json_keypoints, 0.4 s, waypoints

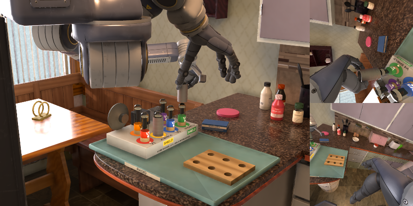R 325 -124 413, 2 26 -96, 100 -4 2, 96, tips 15 -12 123, 21 106 124, 4 106 125, -13 107 122, -28 104 102. L 621 450 224, -16 62 -77, -97 -26 -1, 34, tips 16 -21 124, 24 -70 125, 6 -70 125, -10 -43 56, -22 -42 51. Base. Camera -134 -797 603, 43 85 -30, 89 -45 0
{"right": {"points": [321.6, -155.4, 528.7, 266.6, -121.5, 412.2, 382.5, -125.8, 414.0], "thumb": [14.9, -12.1, 123.1], "index": [21.1, 105.7, 124.2], "middle": [3.9, 106.3, 125.3], "ring": [-12.5, 106.7, 121.6], "little": [-28.2, 104.4, 102.2]}, "left": {"points": [640.7, 375.5, 315.6, 595.3, 443.2, 223.5, 647.3, 457.1, 223.8], "thumb": [15.8, -20.8, 124.1], "index": [23.9, -69.7, 125.3], "middle": [5.9, -69.6, 125.2], "ring": [-10.2, -42.5, 56.0], "little": [-22.0, -41.5, 51.1]}, "base": [0.0, 0.0, 0.000]}

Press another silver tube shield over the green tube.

{"right": {"points": [321.2, -155.4, 528.8, 266.3, -121.5, 412.2, 382.2, -125.8, 414.0], "thumb": [14.9, -12.0, 123.1]}, "left": {"points": [639.4, 376.2, 304.2, 602.5, 445.1, 211.2, 639.2, 454.9, 211.6], "thumb": [20.3, -61.4, 108.6], "index": [20.6, -47.7, 118.4], "middle": [5.4, -50.1, 117.2], "ring": [-10.3, -42.7, 55.9], "little": [-21.6, -41.5, 51.0]}, "base": [0.1, 0.0, 0.000]}
